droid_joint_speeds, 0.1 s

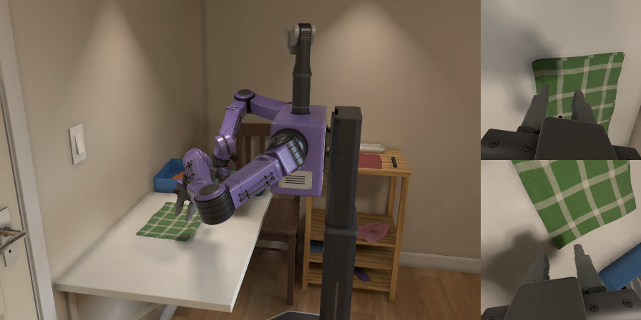R joints 102 32 67 127 -83 -89 48, 397 -68 867, 28 -3 -96, 93 -24 28, 38. L joints 61 58 106 130 26 104 -67, 433 169 868, 28 -3 -96, 93 -24 28, 35. Torso joints 721. Base. Camera -71 1509 1526, 21 -93 -31, -98 -22 0

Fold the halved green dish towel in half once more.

[0.10, -0.11, 0.11, -0.23, 0.51, -0.03, 0.35, 0.59, 0.41, -0.38, -0.13, -0.57, 0.29, 0.24, -0.91, 0.57, 0.004, 0.000, 0.000, 0.00]
